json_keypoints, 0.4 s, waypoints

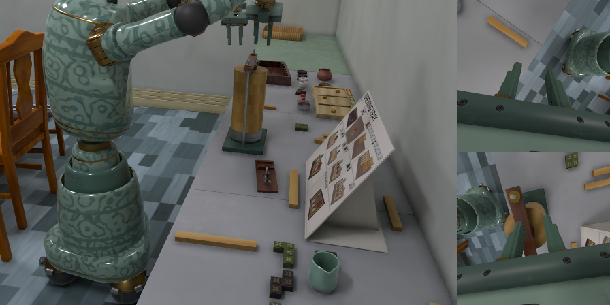R 588 -245 357, 8 23 -97, 94 -35 -1, 30. L 600 186 266, 0 -38 -92, -100 0 1, 38. Base. Camera 181 -1569 618, 21 87 -44, 98 -21 4
{"right": {"points": [578.8, -272.1, 473.7, 564.9, -236.0, 357.4, 611.8, -253.4, 357.1]}, "left": {"points": [600.4, 231.8, 376.7, 570.9, 186.0, 265.9, 628.8, 186.2, 265.5]}, "base": [0.0, 0.0, 0.000]}

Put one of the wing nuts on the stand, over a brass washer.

{"right": {"points": [585.4, -369.4, 449.7, 572.4, -330.6, 334.2, 619.5, -347.6, 334.0]}, "left": {"points": [600.5, 232.0, 376.6, 570.6, 186.1, 265.9, 629.1, 186.3, 265.5]}, "base": [0.0, -0.1, 0.000]}
